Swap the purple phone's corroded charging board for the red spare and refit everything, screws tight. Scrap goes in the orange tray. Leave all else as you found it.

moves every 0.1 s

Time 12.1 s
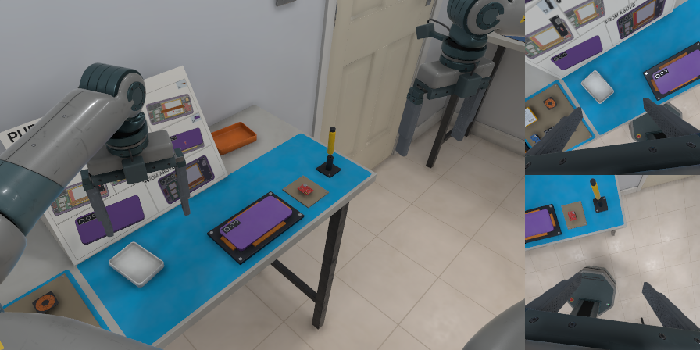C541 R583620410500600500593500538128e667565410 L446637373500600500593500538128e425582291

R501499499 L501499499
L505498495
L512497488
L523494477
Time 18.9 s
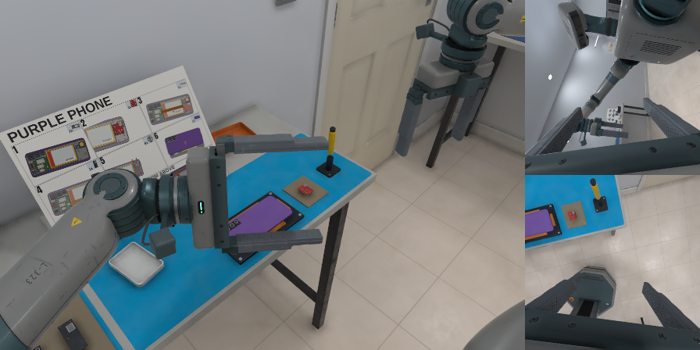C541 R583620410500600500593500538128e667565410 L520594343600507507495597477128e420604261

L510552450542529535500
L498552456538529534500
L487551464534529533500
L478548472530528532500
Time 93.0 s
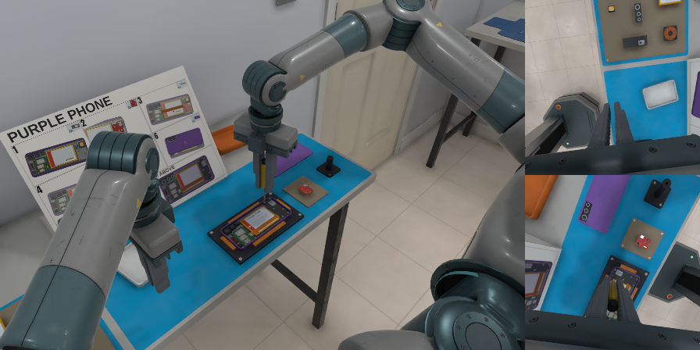C541 R500657418500600501591500459014e572574459 L455645345500600500430500571009e453600263

R502506500499428500500e498524509
R502506500499428500500e498523508
R502506500499428500500e498522507
R502506500499428499500
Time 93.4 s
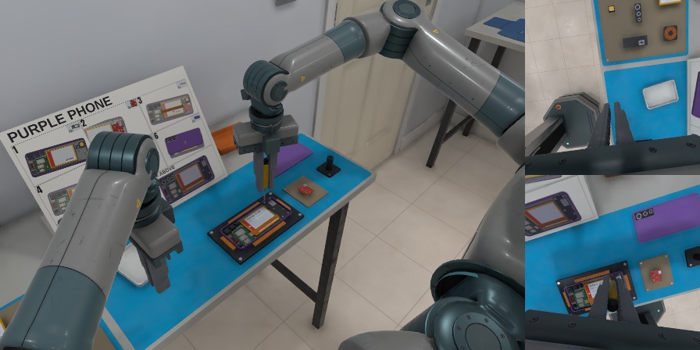C541 R500657418499600500591500542014e572580462 L455645345500600500430500571009e453600263

R502506500500428499500
R502506500500428499500
R502506500500428500500
R502506500499434500500e497516503
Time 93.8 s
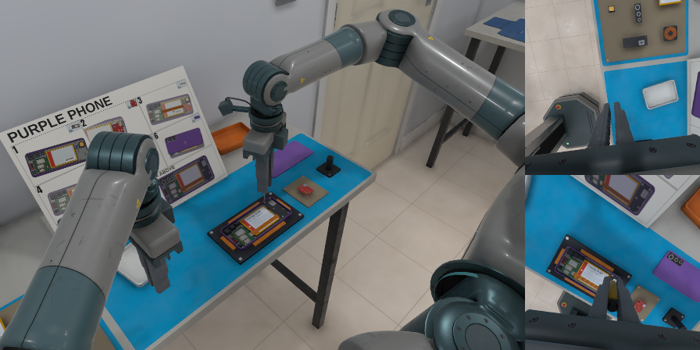C541 R500657418499600501528500596014e572586463 L455645345500600500430500571009e453600263

R502506500499455499500e498511502
R501506500500477499500e497508500
Re498507500
R502506500500497500500
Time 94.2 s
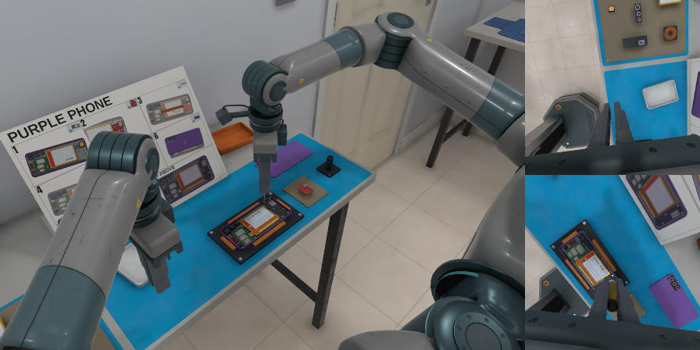C541 R500657418500600501500499600014e571587464 L455645345500600500430500571009e453600263

hold
hold
R502501501499500500500
R501496501499505500500
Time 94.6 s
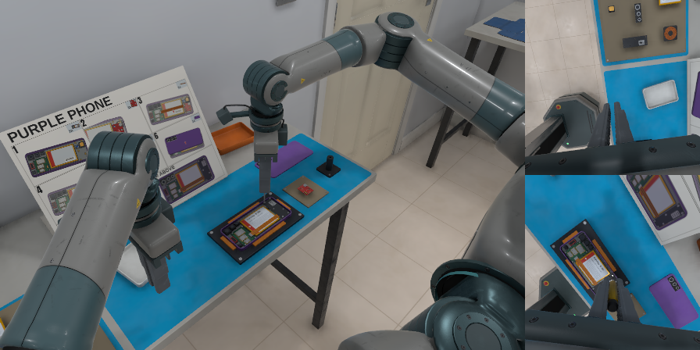C541 R500657418499600500500500600014e572587464 L455645345500600500430500571009e453600263

R501496501499525500500
R502496500500547500500
R502497500500563500500e500487496
R502498500500568500500
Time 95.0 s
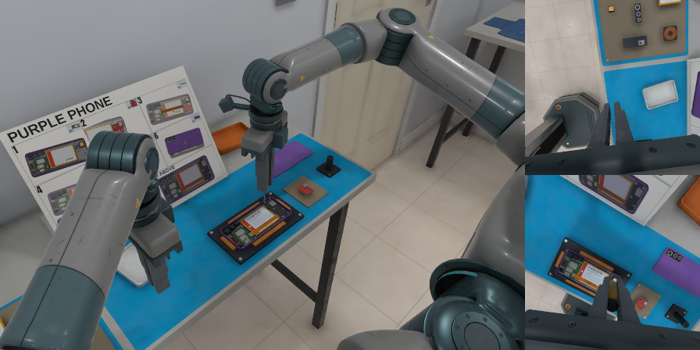C541 R500656418500600500553500585014e572585463 L455645345500600500430500571009e453600263

R501498500500570500500
R501499500500570500500
R502499500500570500500e501484494
R502500500499570500500
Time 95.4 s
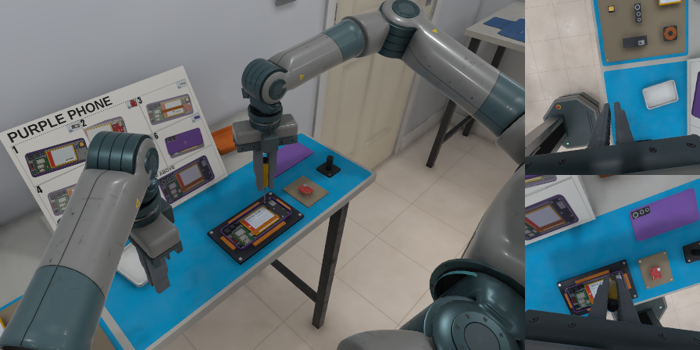C541 R500656418500600500599500517014e572580462 L455645345500600500430500571009e453600263

R502499501500571501500
R502499500500572501500
R502499500500573500500e500482491
R502499500499573500500
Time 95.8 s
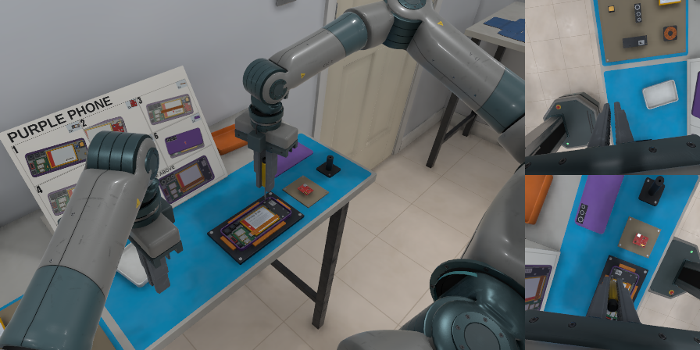C541 R500656418500600500576500435014e573574459 L455645345500600500430500571009e453600263

R501499500500573500500
R501499500500573500500
R501499500500574500500e499479486
R501499500500574501500
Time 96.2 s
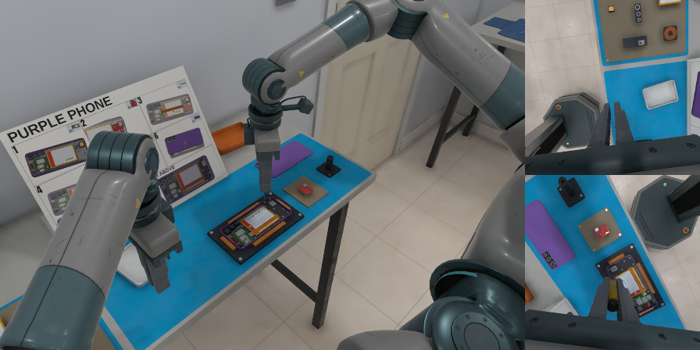C541 R500656418500600500498500400014e573567456 L455645345500600500430500571009e453600263

R501499500500574501500
R502499499500573500500
R502499499500573500500e496477478
R501499500500573500500
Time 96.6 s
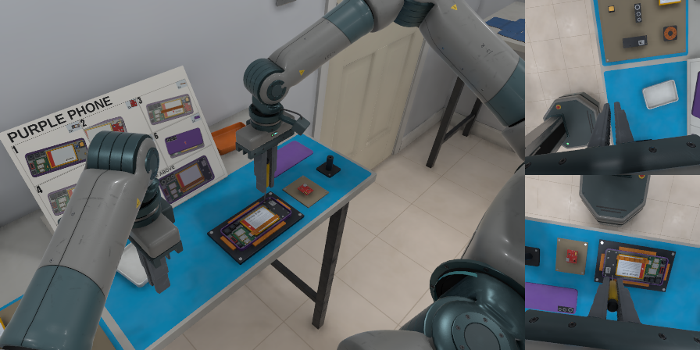C541 R500656418500600500421500439014e573558450 L455645345500600500430500571009e453600263

R501498500500574500500
R501498500500574500500
R501499500500574500500
R501499500500573500500
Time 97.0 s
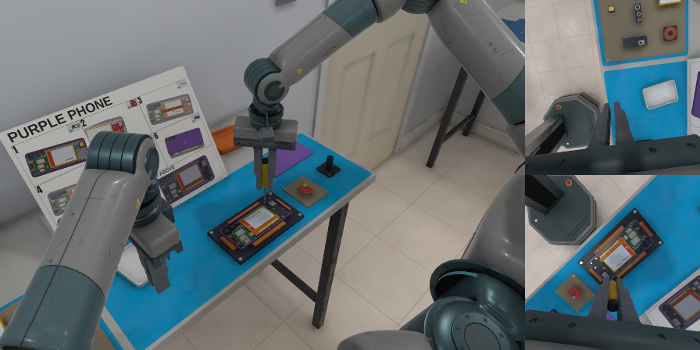C541 R500656418500600500403500524014e573549441 L455645345500600500430500571009e453600263

R501502500500558500500
R501505501500534500500
R502507501500498500500
R502505501500463500500
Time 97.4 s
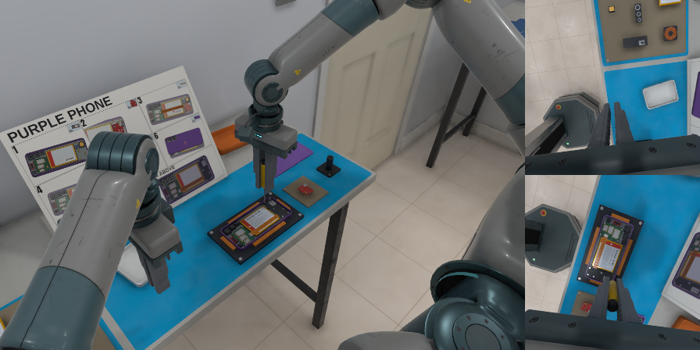C541 R500657418500600500415500553014e571545435 L455645344500600500430500571009e453600263

R502505501500439500500e499522525
R502505501500428500500
R502505500500426500500
R502505500500425500500
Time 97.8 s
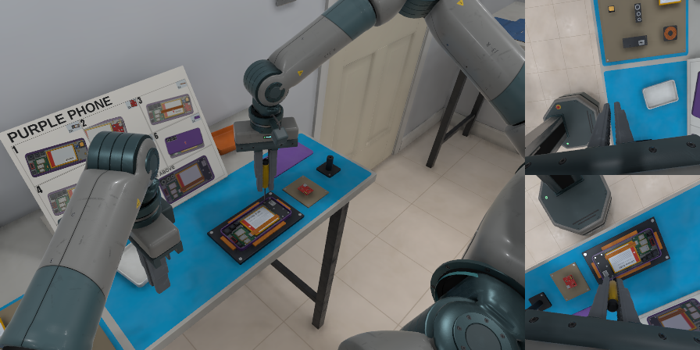C541 R500657418500600501404500474014e572552443 L455645345500600500430500571009e453600263

R501505500500425500500
R501505500499425500500
R501505501499425500500e499531523
R502505501499424500500e499530521
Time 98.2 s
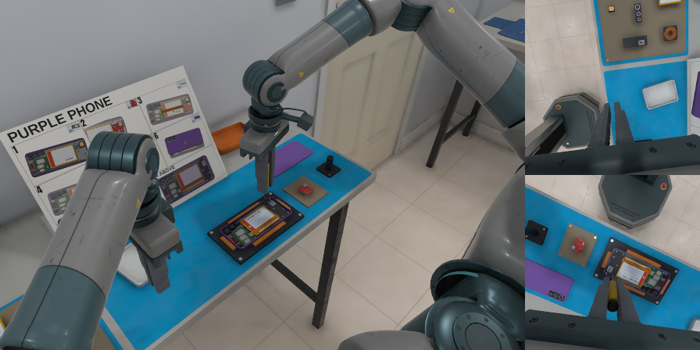C541 R500657418500600501460501408014e573561451 L455645345500600500430500571009e453600263

R502505500499424500500e498529518
R502505500499425500500e498529517
R501505500499425500500e498528515
R501505500499425499500e498528514
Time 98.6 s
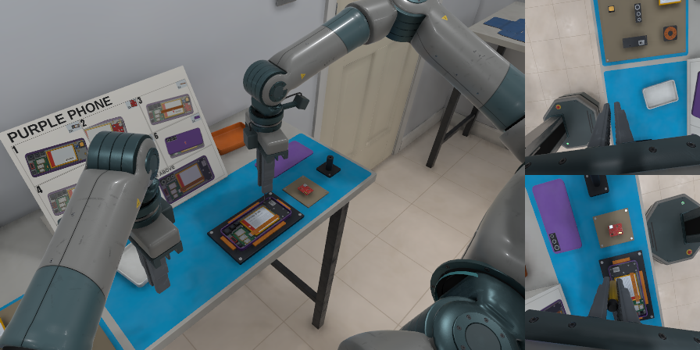C541 R500657418500600501547501412014e573568457 L455645345500600500430500571009e453600263

R501505500499425499500e497527512
R501505500499427500500e497526511
R502505500499428500500e498525510
R502506500499428500500e498524509
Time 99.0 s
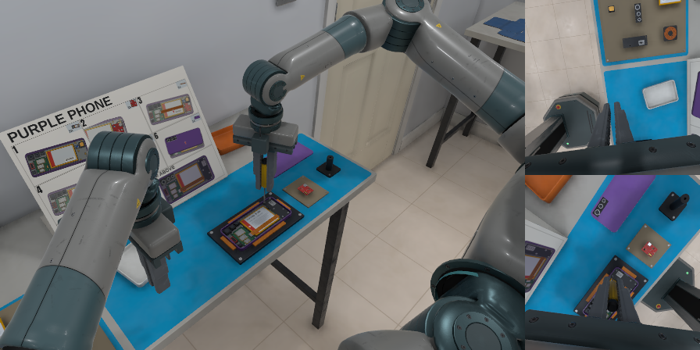C541 R500657418500600500598500479014e572575460 L455645345500600500430500571009e453600263

R502505500500428500500e497523507
R501506500500428500500e497523507
R501506500500428499500e497522506
R501506500499428499500e497521505
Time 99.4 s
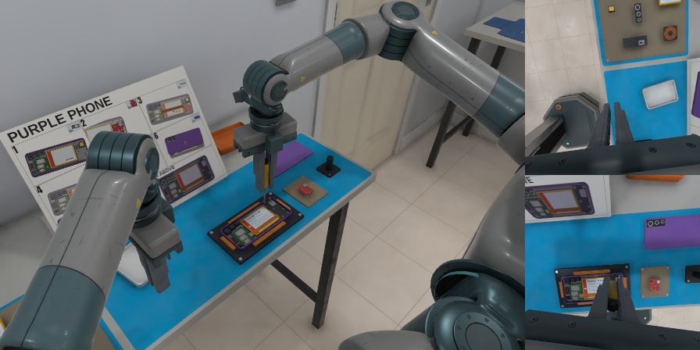C541 R500657418500600501580500560014e572581462 L455645345500600500430500571009e453600263

R501506500499428499500e497519504
R502506500499429500500
R502506500500434500500
R502506500500454500500
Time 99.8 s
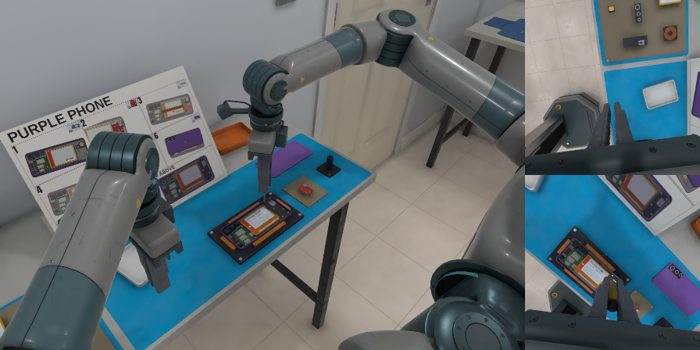C541 R500657418499600500511500599014e572586464 L455645345500600500430500571009e453600263

hold
hold
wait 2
R502501500
R502496500500505500500
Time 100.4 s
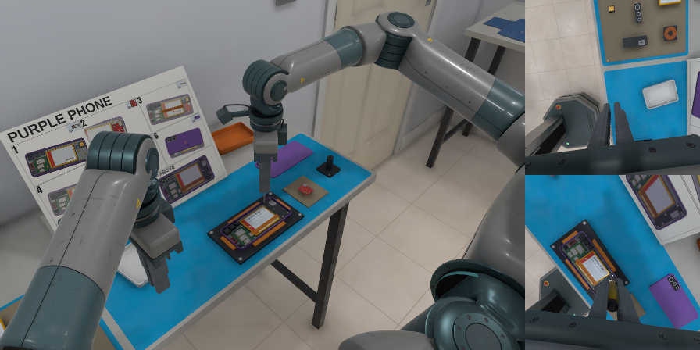C541 R500657418500600500500500600014e572587464 L455645345500600500430500571009e453600263

R501496500500524500500
R501496501500547500500
R502497500500562500500e501488497
R502498500499568500500
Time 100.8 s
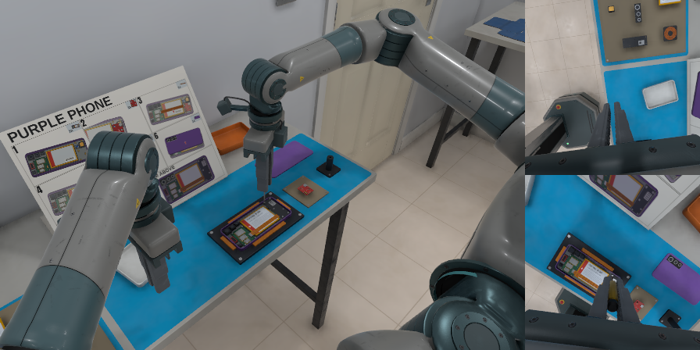C541 R500656418500600500543500590014e572585463 L455645345500600500430500571009e453600263

R502498500499570500500
R501499501500570500500e501486495
R502499501500570500500
R501499500500570501500
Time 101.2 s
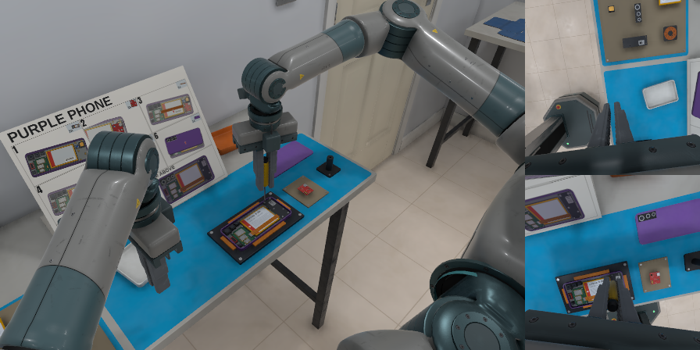C541 R500656418500600500596500528014e572579462 L455645345500600500430500571009e453600263

R502499500500571501500e501483493
R502499500500572500500
R502499500500573500500
R502499500500574500500
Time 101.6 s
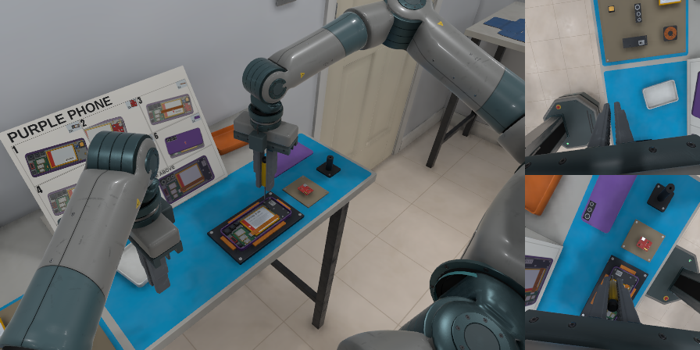C541 R500656418500600500583500444014e573573459 L455645345500600500430500571009e453600263

R502499500500574501500e500480489
R501499499500573501500
R501499499500573500500
R502499499500573500500e498478484
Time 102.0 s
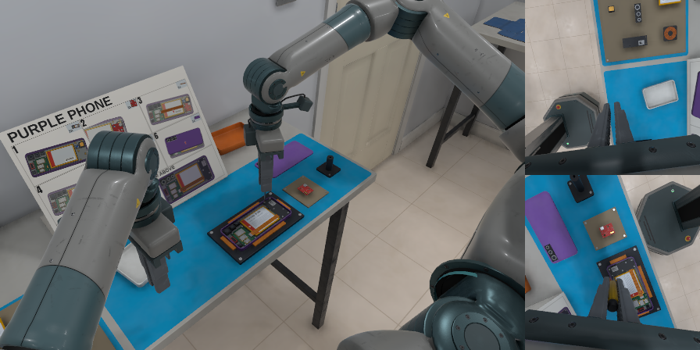C541 R500656418500600500509500400014e573566455 L455645345500600500430500571009e453600263

R501499500500574500500
R501499500500574501500
R501499500500574500500e497477478
R501499500500573500500
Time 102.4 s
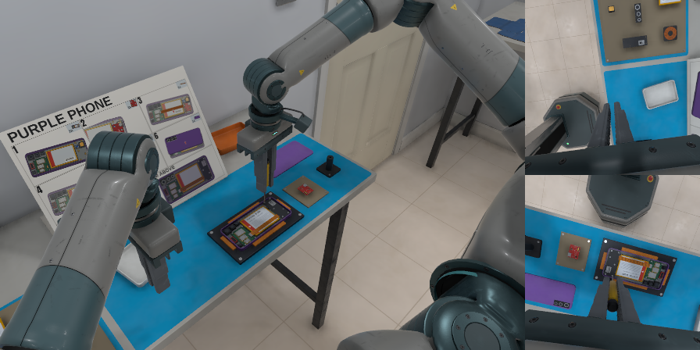C541 R500656418500600500428500431014e573557449 L455645345500600500430500571009e453600263

R501498500500573500500
R501499500500573500500
R501499500500574500500
R501499500500574500500
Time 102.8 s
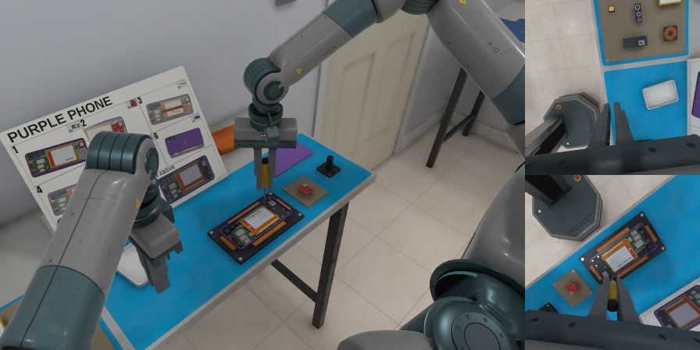C541 R500656418500600500401500513014e572549440 L455645345500600500430500571009e453600263

R501501500500558500500
R501505500500534500500
R502507500500497500500
R502505501500463500500
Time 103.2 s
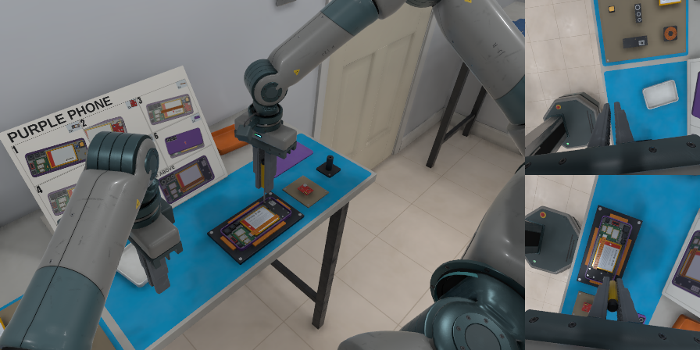C541 R500657417500600500418500558014e571545434 L455645344500600500430500571009e453600263

R502505501500439500500
R502505501500429500500
R502505501500426500500
R502505501500425500500e500529528
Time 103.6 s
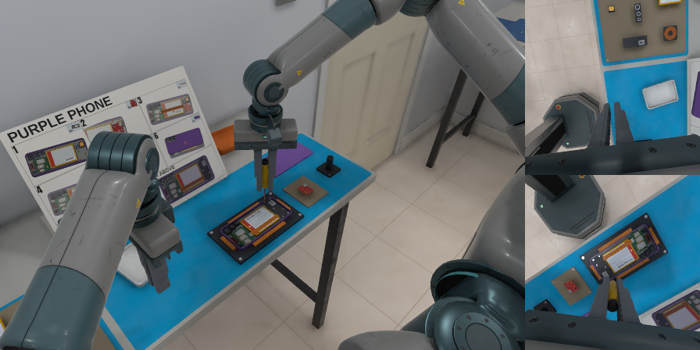C541 R500657418500600500401500485014e572552443 L455645345500600500430500571009e453600263

R502505501500425500500e500529526
R502505501499425500500e499529524
R502505501499425500500e499530523
R501505501499424500500e499530521
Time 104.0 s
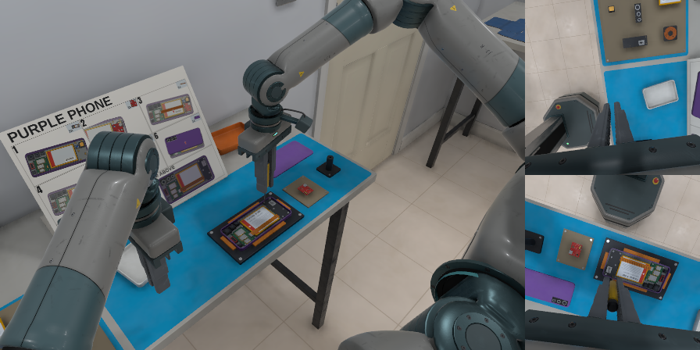C541 R500657418500600501450501413014e573560451 L455645345500600500430500571009e453600263

R501505500499424500500e498530519
R501505500499425500500e498529517
R501505500499425500500e499528516
R501505500499425500500
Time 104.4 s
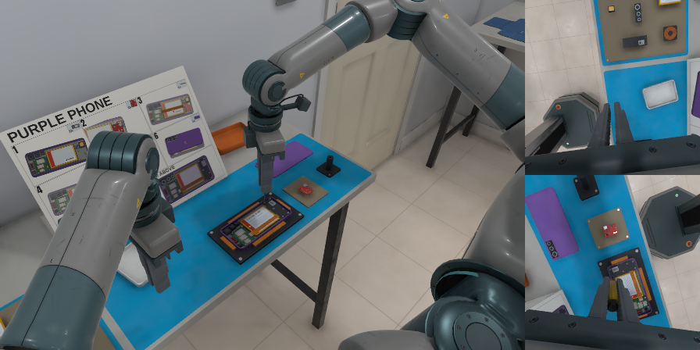C541 R500657418500600501537501407014e573568456 L455645345500600500430500571009e453600263

R501505500499425500500
R501505500499427500500
R501505500499428500500e498524510
R501505500499428500500e498523509
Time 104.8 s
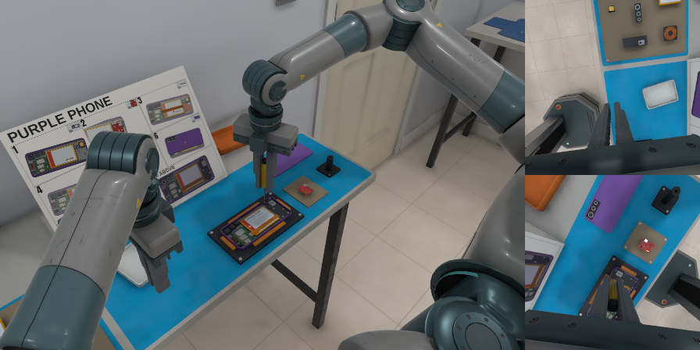C541 R500657418500600501595500469014e572575460 L455645345500600500430500571009e453600263

R501505500499428500500e498522508
R501505500499428500500e498521507
R501505500499428500500
R502505500499428500500
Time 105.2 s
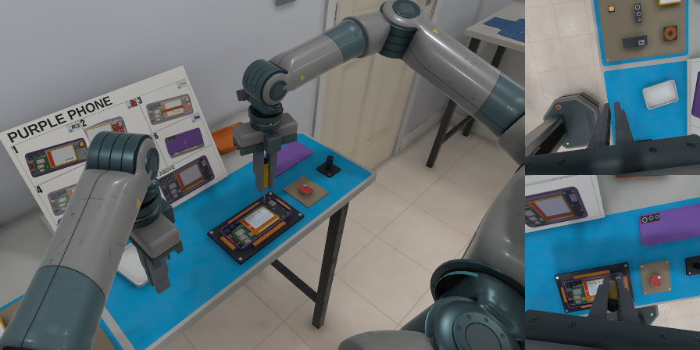C541 R500657418500600500586500551014e572581462 L455645345500600500430500571009e453600263

R502505499500428500500
R502505499500429500500
R502505499500434499500e496516502
R502505500499454499500
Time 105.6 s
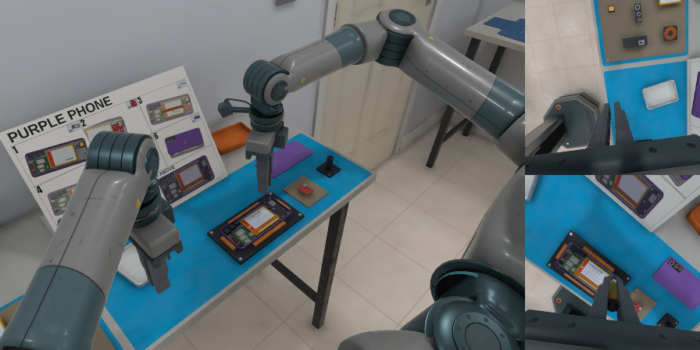C541 R500657418499600501519500598014e572586464 L455645345500600500430500571009e453600263

hold
hold
hold
hold
R502501500500500500500
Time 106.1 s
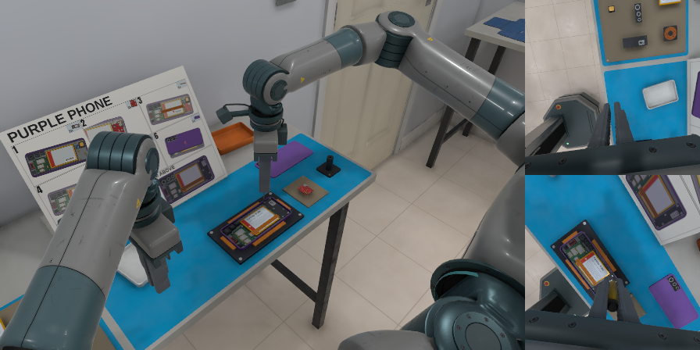C541 R500657418499600500500500600014e572587464 L455645345500600500430500571009e453600263

R502496500500505500500
R502495500500524499500
R501495500500547500500
R501497500500562500500e500488496
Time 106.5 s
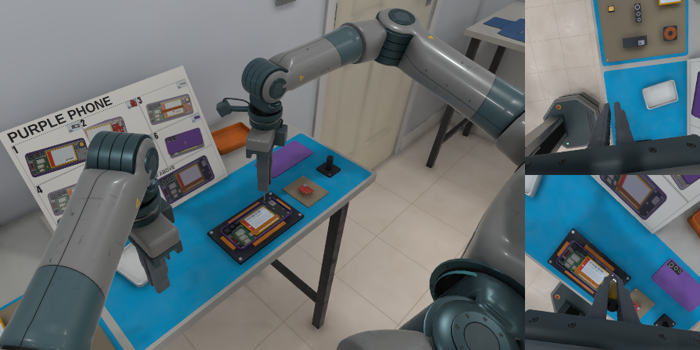C541 R500656418500600500534500594014e572585463 L455645345500600500430500571009e453600263

R502499500500568500500
R502499501499570500500
R501499501500570500500e501486495
R502499501500570500500
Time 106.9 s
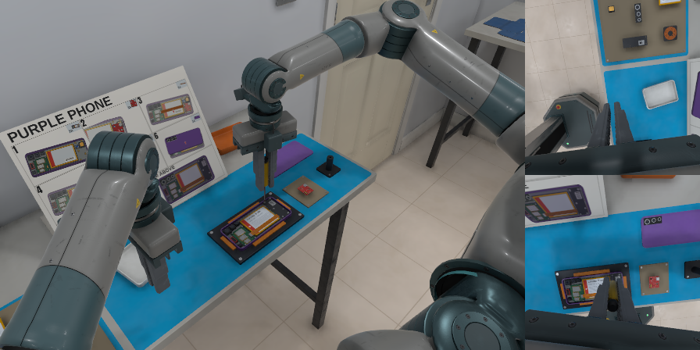C541 R500656418500600500593500537014e572580462 L455645345500600500430500571009e453600263

R502499500500570501500
R502499499500571501500e501484493
R502499500500572501500
R502499500499573500500
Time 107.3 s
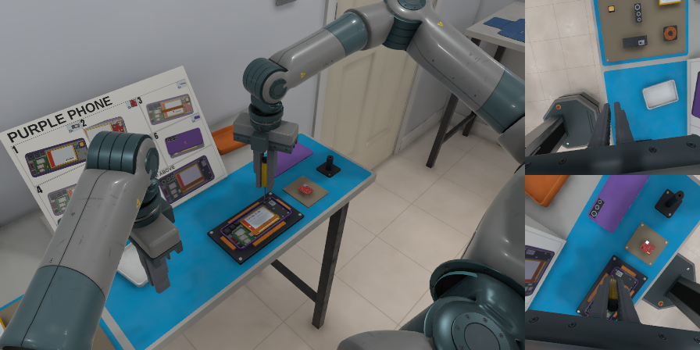C541 R500656418500600500589500454014e573574460 L455645345500600500430500571009e453600263

R502499500499573500500e500481490
R502499500500574500500
R501499500500574500500
R501499499500574500500
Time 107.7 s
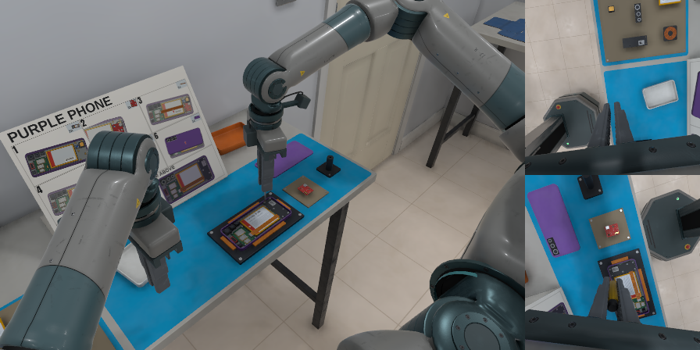C541 R500656418500600500519500402014e573567456 L455645345500600500430500571009e453600263

R501499500500573500500e498478484
R501499500500573500500
R501499500500573500500
R502499499500574500500
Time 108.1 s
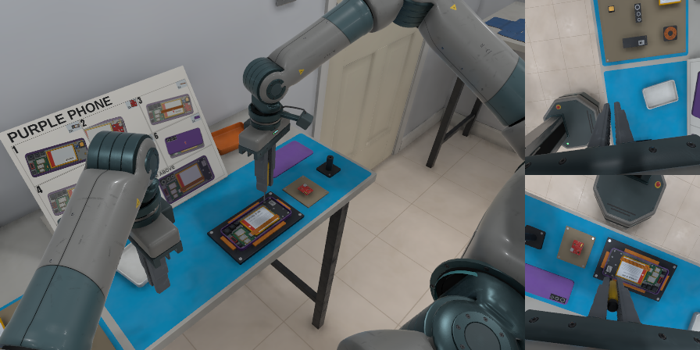C541 R500656418500600499436499423014e573559450 L455645345500600500430500571009e453600263

R502499500500574500500
R502499500500574500500e496475471
R501499500500573500500
R501498500500573500500
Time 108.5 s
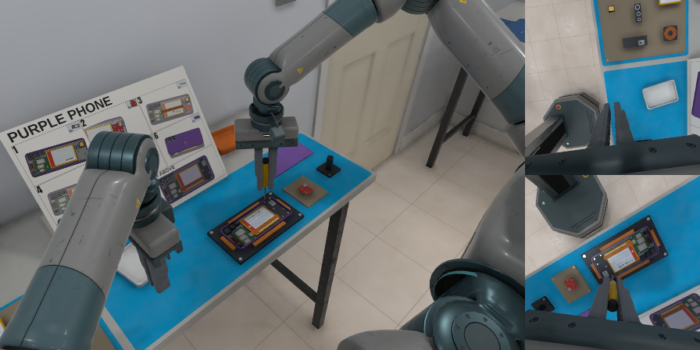C541 R500656418499600499400500502014e573549441 L455645345500600500430500571009e453600263

R501498500500573500500
R501501500500558500500
R501506500500534500500
R501507501500498499500
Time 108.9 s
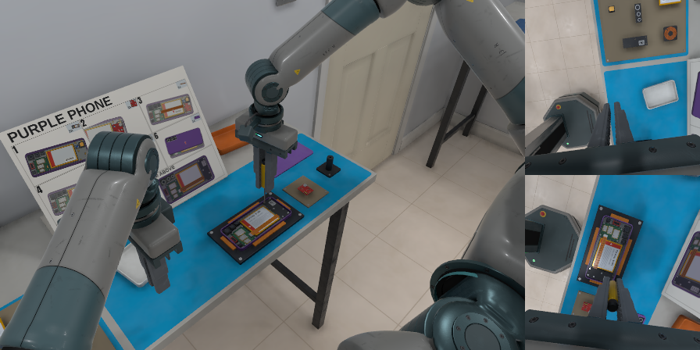C541 R500657417500600500419500559014e571543432 L455645345500600500430500571009e453600263

R502506500500463500500e498524528
R502506501500439500500e501533541
R502505501499428500500
R502505501499426500500
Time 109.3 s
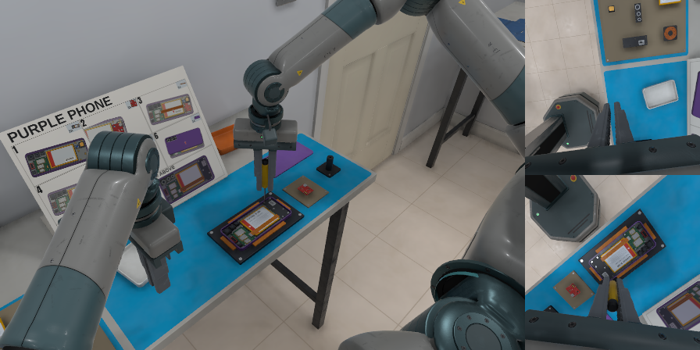C541 R500657418500600500400500495014e572550441 L455645345500600500430500571009e453600263

R501505500499425500500
R502505500500425500500
R502505500499425500500
R502506500499425500500e499530522
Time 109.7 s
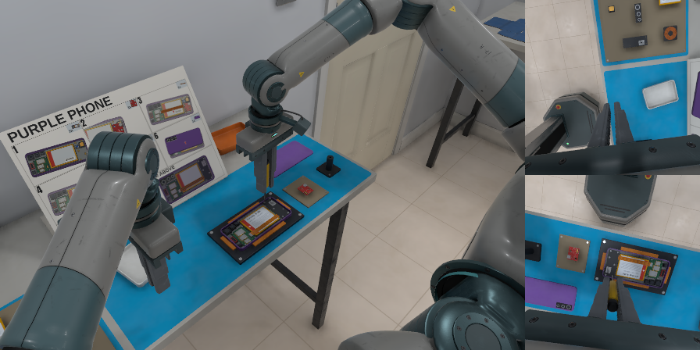C541 R500657418500600501441501419014e573560450 L455645345500600500430500571009e453600263

R502505501499425500500e499529520
R502506500499424500500e498528517
R501506500499424500500
R501506500499424499500
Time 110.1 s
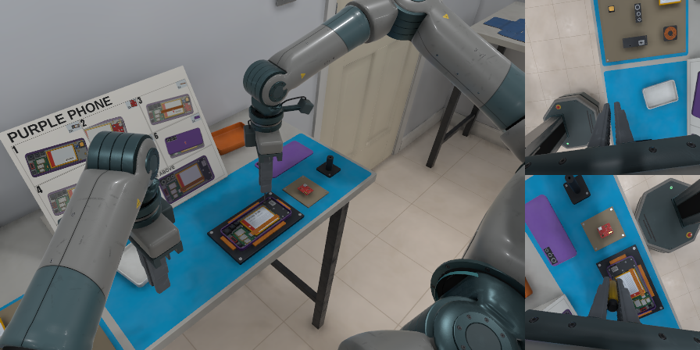C541 R500657418500600501526501404014e573567456 L455645345500600500430500571009e453600263

R501506501499425499500
R501506500499426500500e498526512
R501506500499427500500e499525511
R501506500499428500500e498523509
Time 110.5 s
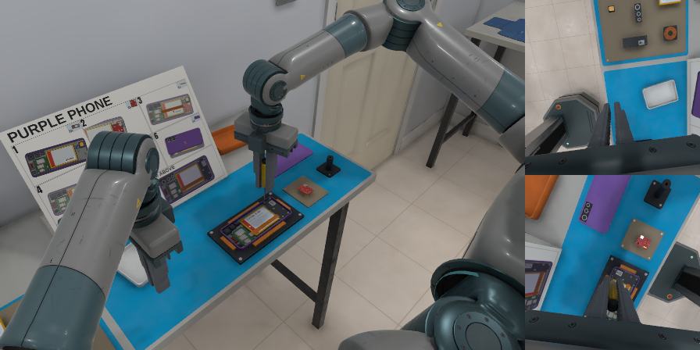C541 R500657418500600501591501459014e573575460 L455645345500600500430500571009e453600263

R501506500499428500500e498523508
R501506500499428500500
R501506500499428500500
R501506500499428500500
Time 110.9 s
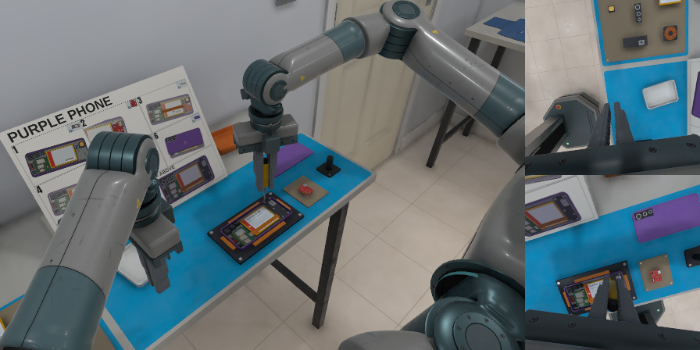C541 R500657418500600500591500542014e572581462 L455645345500600500430500571009e453600263

R501506500500428500500
R501506500500428500500e497518504
R501506500500428500500e497516503
R501506500500434500500
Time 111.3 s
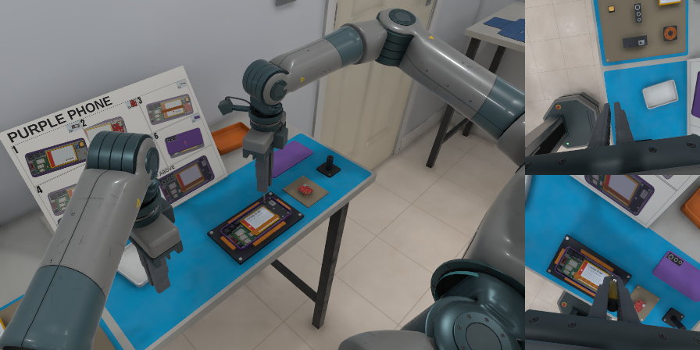C541 R500657418500600500528500596014e572585463 L455645345500600500430500571009e453600263

R501506500500455500500
R502506500499477500500
hold
hold
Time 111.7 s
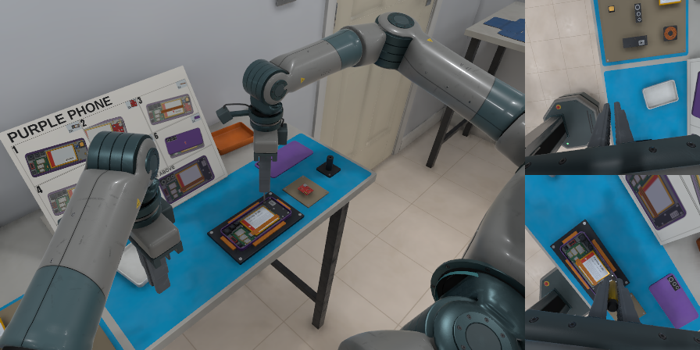C541 R500657418499600500500500600014e572588464 L455645345500600500430500571009e453600263

hold
R501501500500500500500
R501496500500505499500
R501496500500524500500
R502496500500546500500
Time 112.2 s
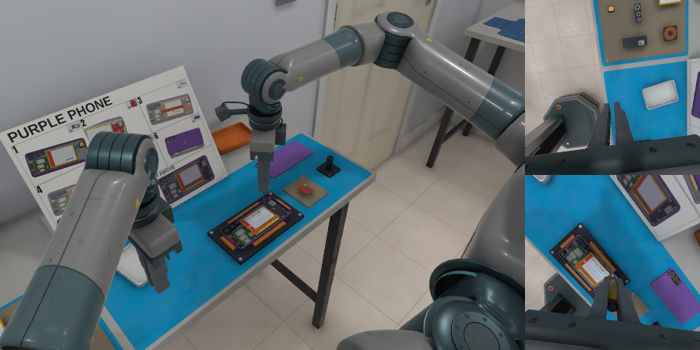C541 R499656418500600500516500599014e571587464 L455645345500600500430500571009e453600263

R502497501500562500500e501488497
R502498501500569500500
R501499500500570500500
R502499500500570501500
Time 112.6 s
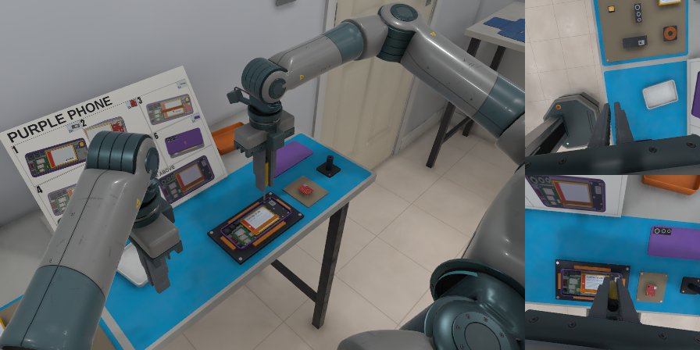C541 R500656418500600500583500556014e572582462 L455645345500600500430500571009e453600263

R502499500500570501500e502484495
R503499501499570501500
R502498500499570500500
R502499500499570500500
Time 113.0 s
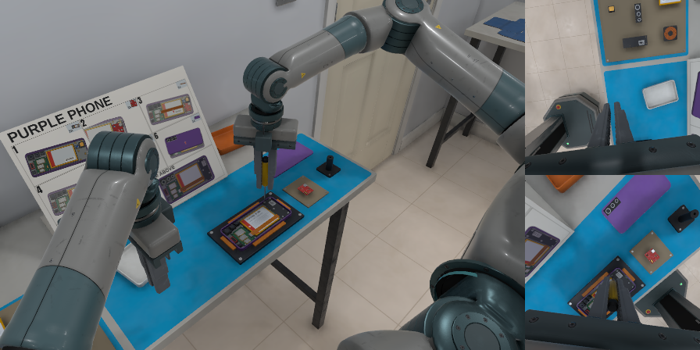C541 R500656418500600500597500475014e573577461 L455645345500600500430500571009e453600263

R501499500500571500500e499483491
R501499500500572500500
R501499499500573500500
R502499499500573500500e499480488
